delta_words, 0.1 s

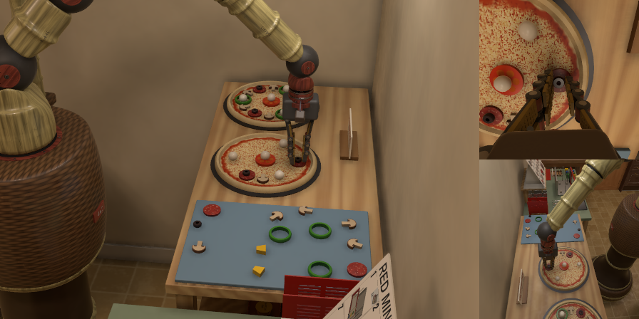R 155 1001 1514, 1 100 0, 100 -1 -5, 19. Base. Camera 1042, 0 56 83, 100 0 0

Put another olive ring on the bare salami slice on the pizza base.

R left 1 down 1 tipaway 0 open 7 B500500500
